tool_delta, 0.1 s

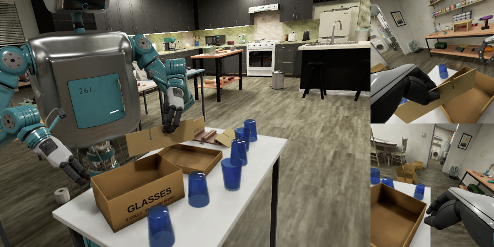R -307 340 595, 36 90 25, 58 0 -82, 6, tips 15 37 124, 21 57 125, 4 57 125. L -87 281 760, -39 91 -16, -41 -2 91, 0, tips 15 -40 124, 20 -53 126, 4 -53 125. Base. Camera 498, -3 33 94, 100 8 0

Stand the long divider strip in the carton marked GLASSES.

R500500500500500500500t500500500i500500499m500500500 L555478527498500507500t501489496i500508497m500503498 B500500500
